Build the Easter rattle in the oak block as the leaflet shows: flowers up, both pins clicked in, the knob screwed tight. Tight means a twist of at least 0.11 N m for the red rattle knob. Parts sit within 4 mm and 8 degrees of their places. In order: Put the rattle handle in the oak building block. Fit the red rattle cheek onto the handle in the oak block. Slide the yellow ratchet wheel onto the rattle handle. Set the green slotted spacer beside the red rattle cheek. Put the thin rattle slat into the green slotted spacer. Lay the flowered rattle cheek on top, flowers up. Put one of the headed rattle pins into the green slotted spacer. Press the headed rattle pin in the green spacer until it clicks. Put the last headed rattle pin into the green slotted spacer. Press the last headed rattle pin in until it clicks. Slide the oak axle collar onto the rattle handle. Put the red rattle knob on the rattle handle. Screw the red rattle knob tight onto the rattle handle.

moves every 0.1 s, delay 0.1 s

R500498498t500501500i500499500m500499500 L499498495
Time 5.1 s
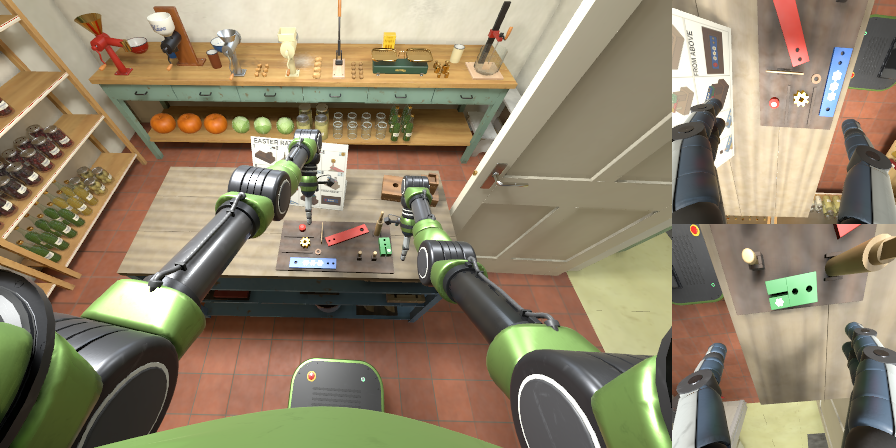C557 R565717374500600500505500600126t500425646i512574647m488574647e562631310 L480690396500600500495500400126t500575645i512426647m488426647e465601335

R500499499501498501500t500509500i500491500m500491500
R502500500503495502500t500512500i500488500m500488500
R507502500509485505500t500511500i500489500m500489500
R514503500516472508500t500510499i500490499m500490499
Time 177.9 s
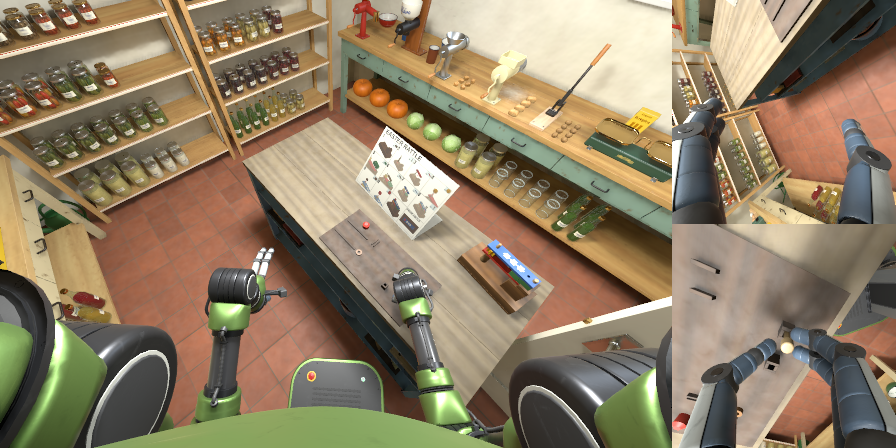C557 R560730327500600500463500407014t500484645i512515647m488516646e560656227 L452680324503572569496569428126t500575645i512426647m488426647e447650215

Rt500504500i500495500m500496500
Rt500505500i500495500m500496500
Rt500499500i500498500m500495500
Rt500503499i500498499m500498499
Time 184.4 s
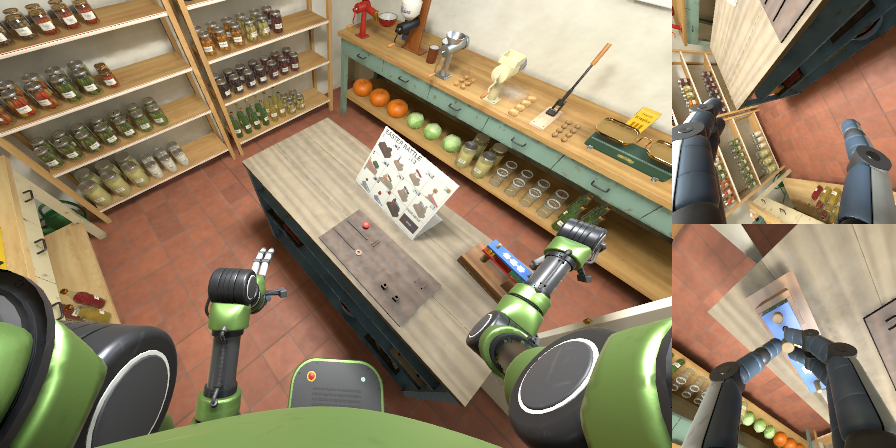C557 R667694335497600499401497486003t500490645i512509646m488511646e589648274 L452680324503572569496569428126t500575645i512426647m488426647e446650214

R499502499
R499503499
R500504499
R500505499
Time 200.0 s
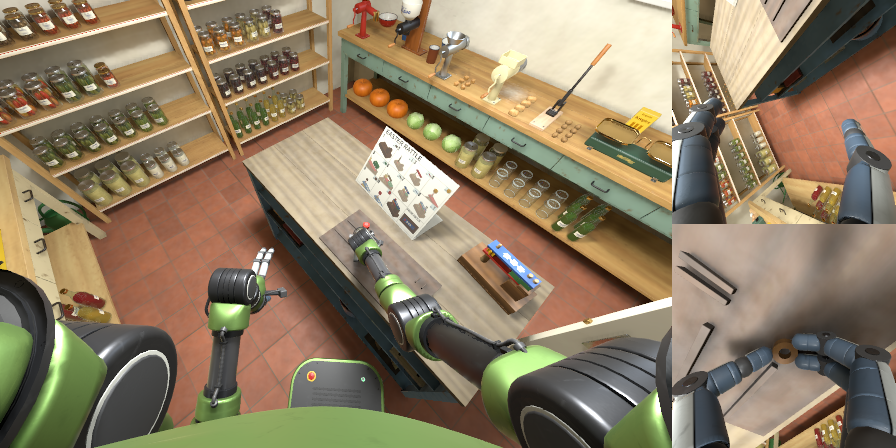C557 R527745375500600500488500401019t500480629i512516631m488517631e547648285 L452680324503572569496569428126t500575645i512426647m488426647e447650214

Rt500500501i500499500m500499500
Rt500502499i500499499m500498499
Rt500503498i500498498m500497498
hold
Rt500504499i500497499
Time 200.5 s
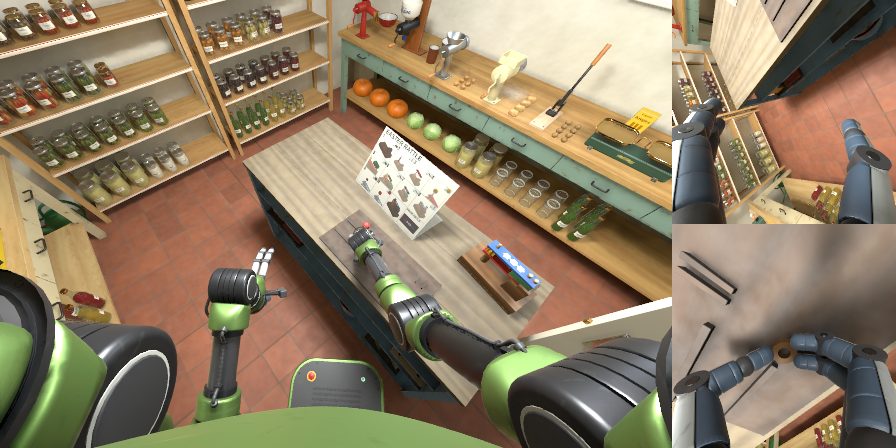C557 R527745375500600500488500401017t500481629i512515630m488516631e547648285 L452680324503572569496569428126t500575645i512426647m488426647e447650214

Rt500504499
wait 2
R501499498
R501498498
R505492498500501500500
R511485498500503500500
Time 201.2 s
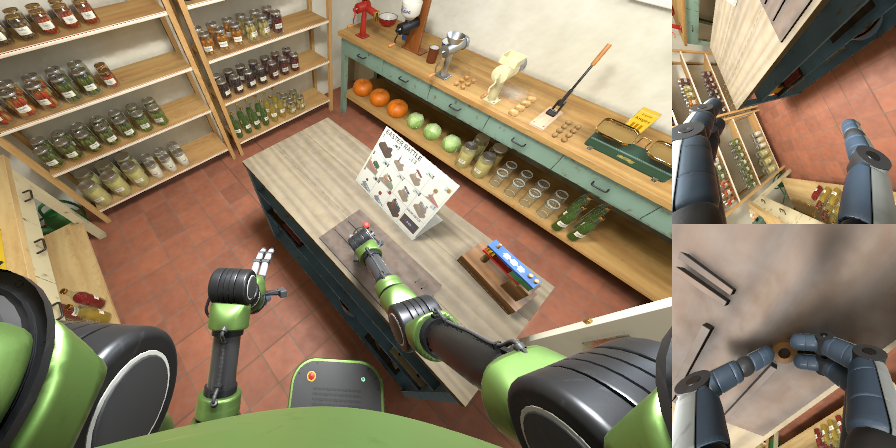C557 R527745375500600500488500401017t500482629i512515631m488517631e547648284 L452680324503572569496569428126t500575645i512426647m488426647e447650214

R528476497500507500500
R546470495500511500500
R564468493500515500500
R573467492500518500500
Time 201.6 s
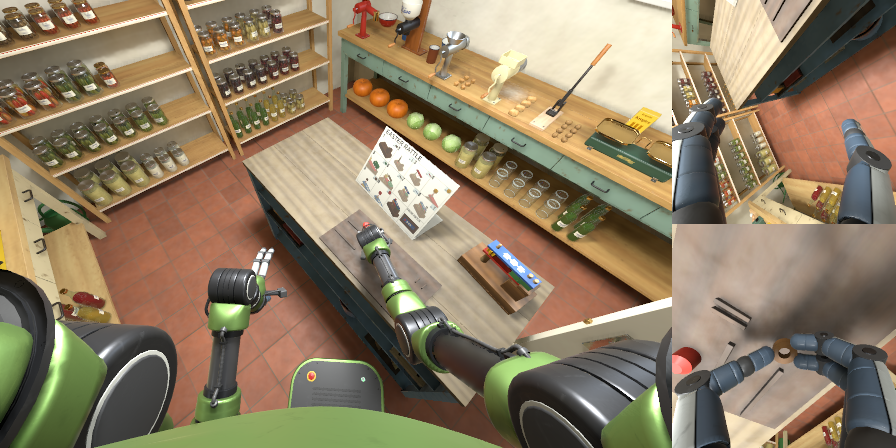C557 R537737374500600500480500402017t500482629i512515631m488517631e551651279 L452680324504572569496569428126t500575645i512426647m488426647e447650214

R579468491500519500500
R580469491500520500500
R581469491500520499500
R580469491499520499500
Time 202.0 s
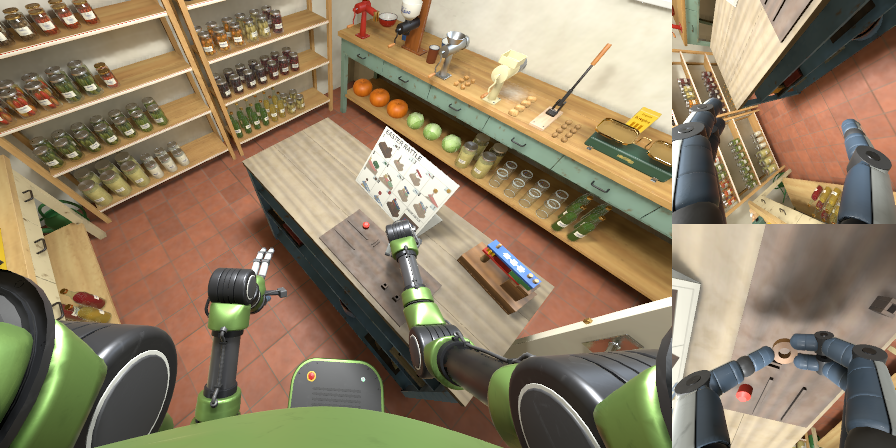C557 R562727372499600500459500409016t500482629i512515631m488517631e557654271 L452680324504572569496569428126t500575645i512426647m488426647e447650214

R581468491499520499500
R581468491499519499500
R581468491500519499500
R581468491500520499500
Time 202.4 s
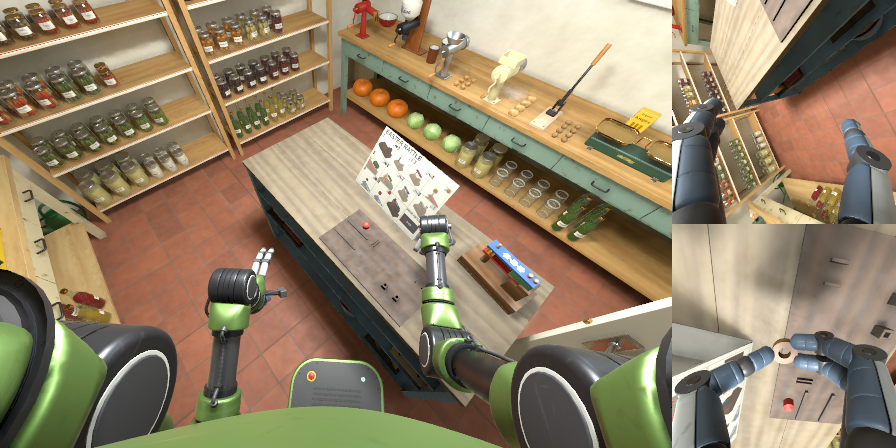C557 R588717369499600500440500420016t500482629i512515631m488517631e562654270 L452680324504572569496569428126t500575645i512426647m488426647e447650214

R581468491500520499500
R581468491500520499500
R580468491500520499500
R580469491500520499500
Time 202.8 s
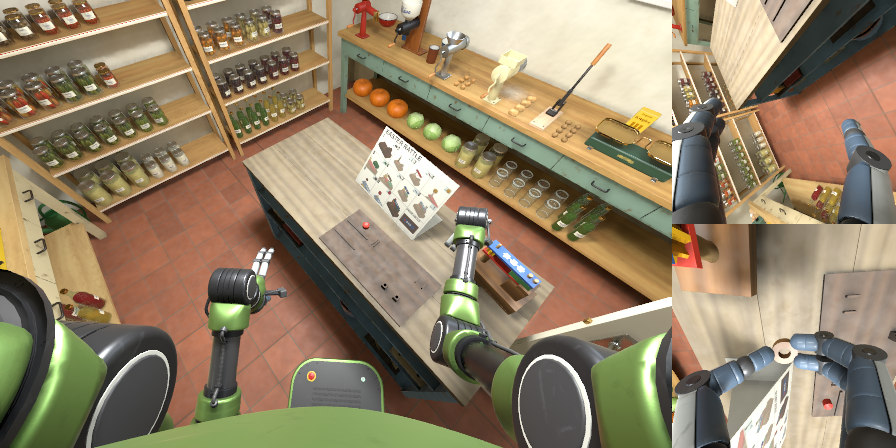C557 R615707367500600500424500435016t500482629i512515631m488517631e569653274 L452680324503572569496569428126t500575645i512426647m488426647e447650214

R580472491500519499500
R577477491499518499500
R563490492499515499500
R546501493500512499500
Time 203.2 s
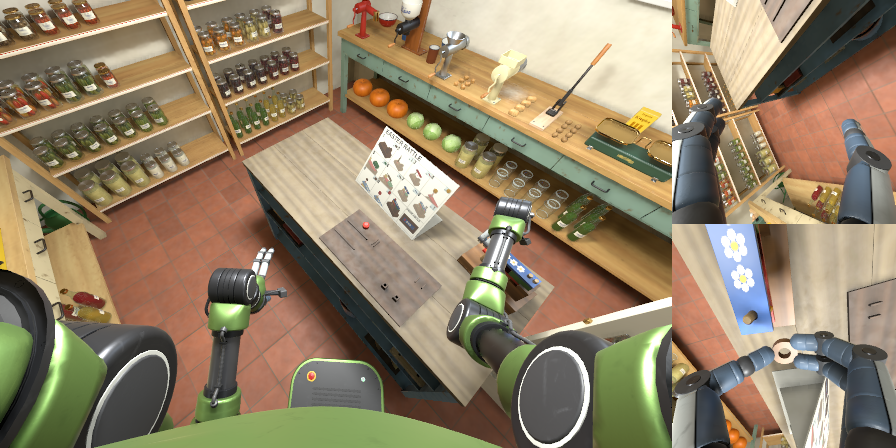C557 R640699364500600500412500453016t500482629i512515631m488517631e579648281 L452680324503572569496569428126t500575645i512426647m488426647e446650214

R526508495
R512508497
hold
hold
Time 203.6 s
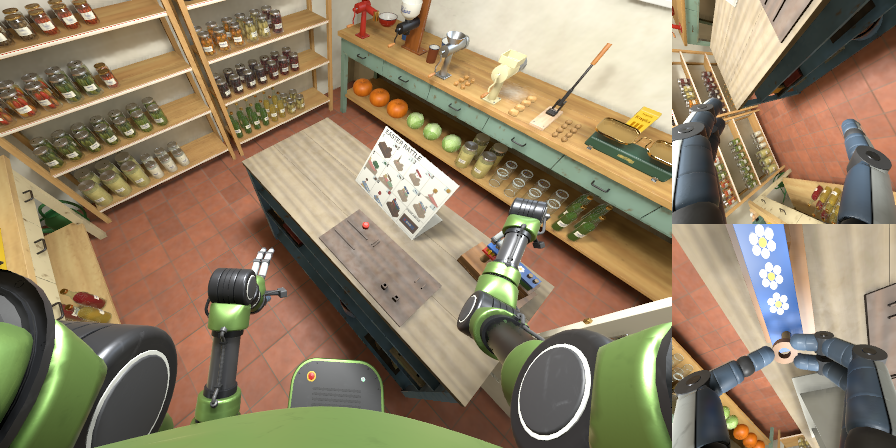C557 R650701363500600500408500460016t500482629i512515631m488517631e585645284 L452680324503572569496569428126t500575645i512426647m488426647e446650214

hold
hold
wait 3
R498499500
hold
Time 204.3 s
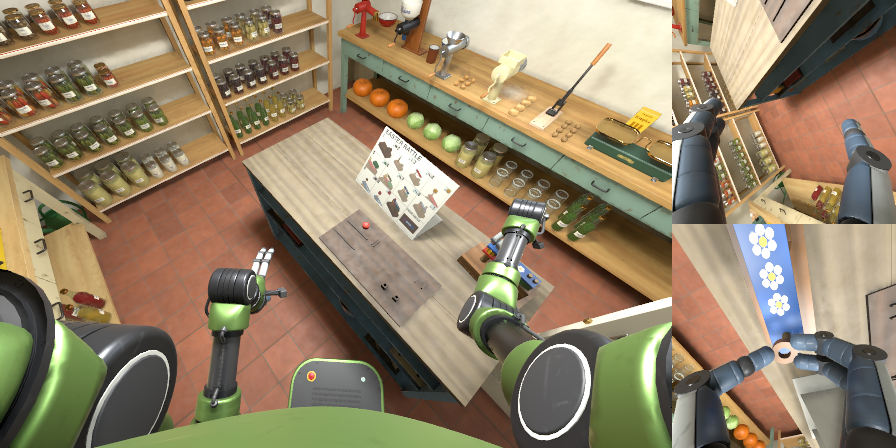C557 R650701363501600500408501460016t500482629i512515631m488517631e585645284 L452680324503572569496569428126t500575645i512426647m488426647e446650214

hold
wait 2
R499500498
R499502498
R498504497499500500500
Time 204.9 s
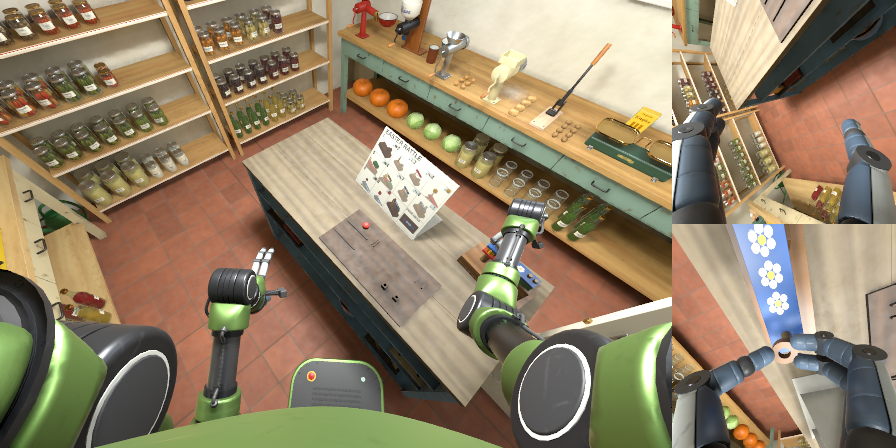C557 R649701363501600500408501460016t500482629i512515631m488517631e585645284 L452680324503572569496569428126t500575645i512426647m488426647e446650214

R498504497
R498503498
R499501499500500499500
R499500499
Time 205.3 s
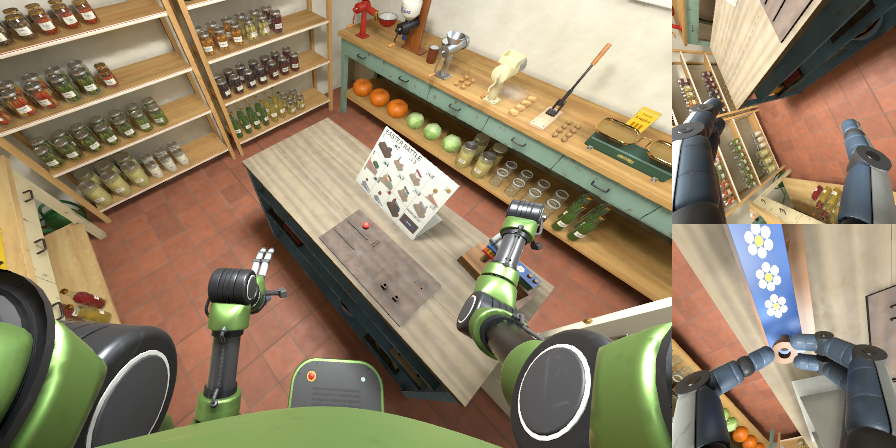C557 R649703363501600499408500460016t500482629i512515631m488517631e584645284 L452680324503572569496569428126t500575645i512426647m488426647e446650214

hold
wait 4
R499500499
R499501499
R499502499
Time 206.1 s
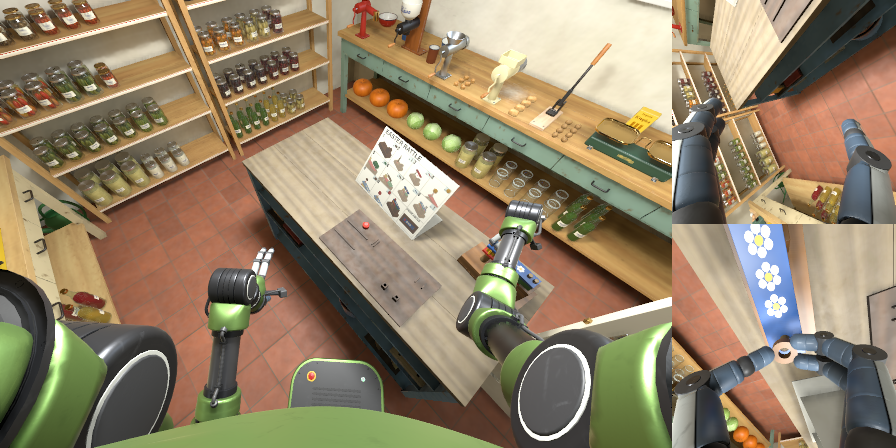C557 R649703363501600499408501460016t500482629i512515631m488517631e584645284 L452680324503572569496569428126t500575645i512426647m488426647e446650214

R500502499
R500502499
R500503499
R499504499
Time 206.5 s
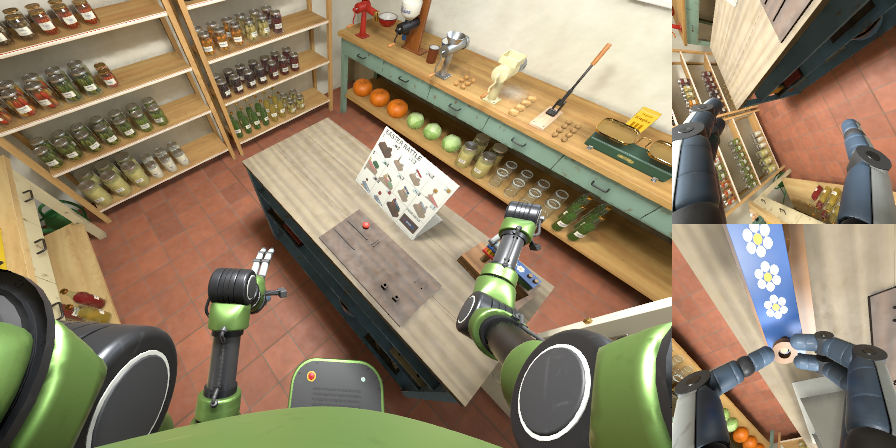C557 R649704363501600499408501460016t500482629i512515631m488517631e584645284 L452680324503572569496569428126t500575645i512426647m488426647e446650214

R499505499
R499506499
R499506499
R499506499
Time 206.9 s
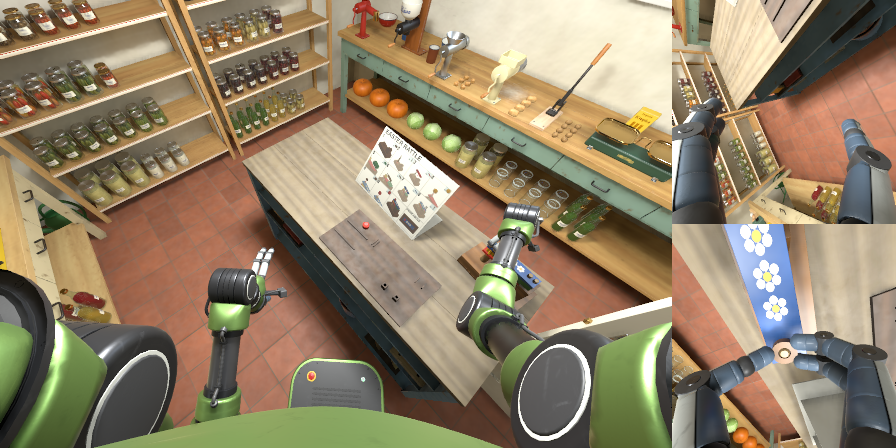C557 R649706363501600499408501460016t500482629i512515631m488517631e584645284 L452680324503572569496569428126t500575645i512426647m488426647e446650214

R499505499
R499505499
hold
hold
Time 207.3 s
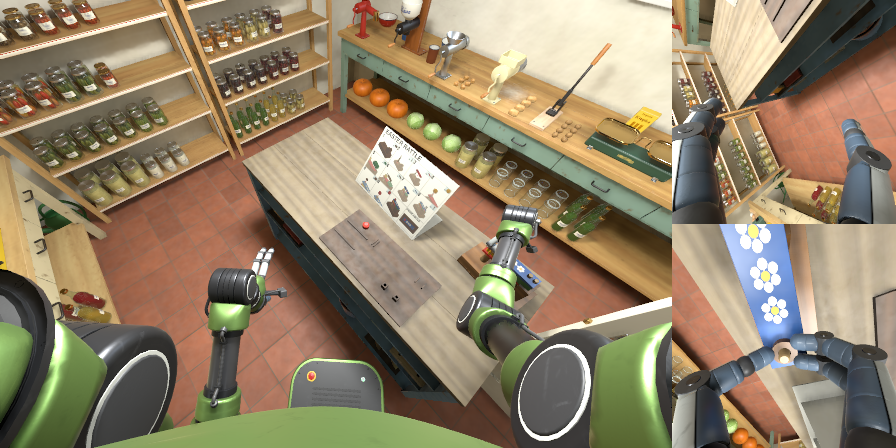C557 R649708363501600499408501460016t500482629i512515631m488517631e584645284 L452680324503572569496569428126t500575645i512426647m488426647e446650214

hold
Rt500502499
Rt500501500i500499500m500499500
Rt500499500i500501500m500501500
Rt500498500i500503500m500502500
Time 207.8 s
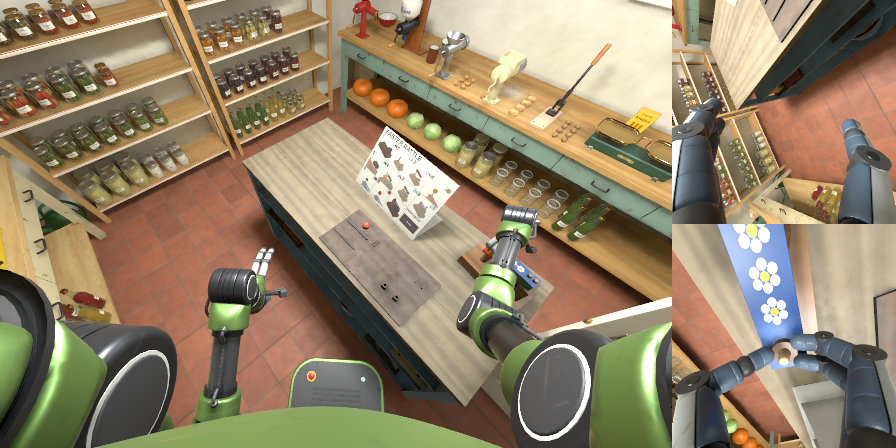C557 R649709363501600499408501460017t500482629i512515631m488517631e584645284 L452680324503572569496569428126t500575645i512426647m488426647e446650214

Rt500496500i500504500m500504500
Rt500495500i500505500m500505500
Rt500493500i500507500m500506500
Rt500493500
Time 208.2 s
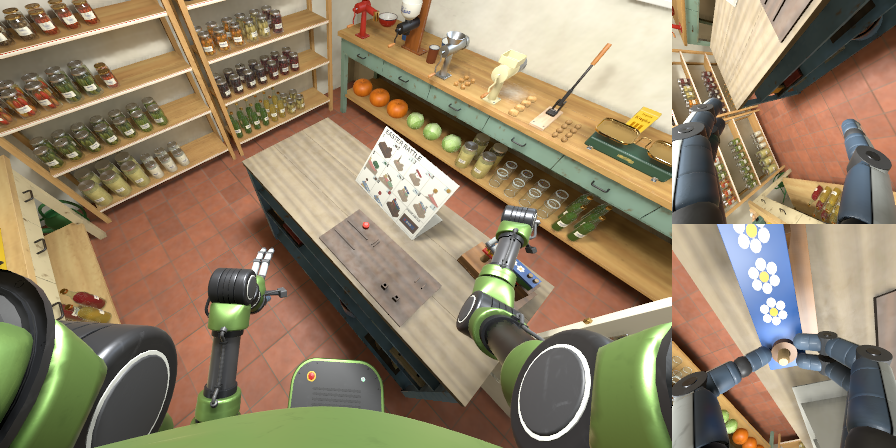C557 R649709363501600499408501460024t500478629i512518631m488520631e584645284 L452680324503572569496569428126t500575645i512426647m488426647e446650214

hold
Rt500499500
Rt500502500
Rt500503500
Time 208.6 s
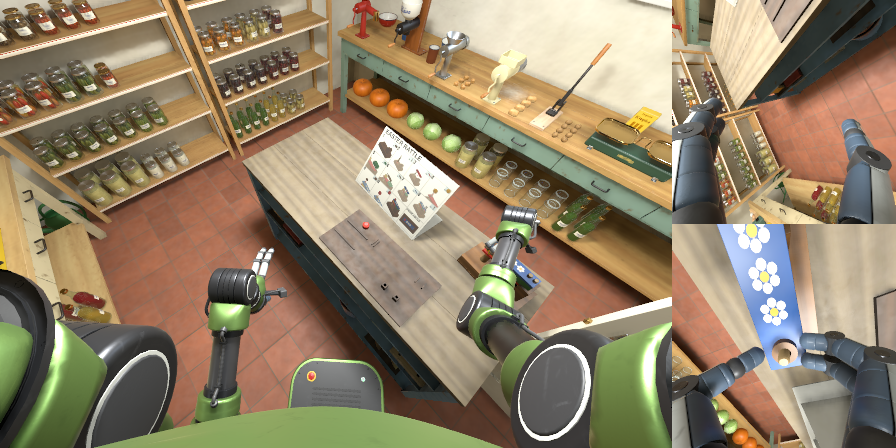C557 R649709362501600499408501460033t500473629i512524631m488524631e584645284 L452680324503572569496569428126t500575645i512426647m488426647e446650214

R500497499
R499493499
R499486499
R499475499
R499467499
